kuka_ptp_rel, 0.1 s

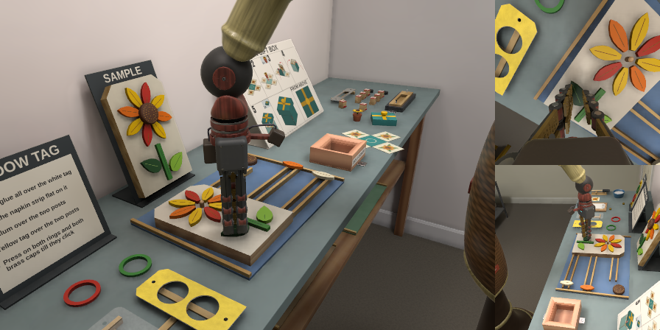R joints -39 43 24 84 0 30 -9, 506 389 58, 0 0 -100, 74 -67 0, 20. Torso joints 327. Camera 68 814 465, 62 -66 -43, -74 -68 -3

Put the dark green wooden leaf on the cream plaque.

PTP_REL {A1 0.08, A2 -0.88, A3 -0.15, A4 0.49, A5 -0.09, A6 0.60, A7 -0.50}
GRIP(59.5)
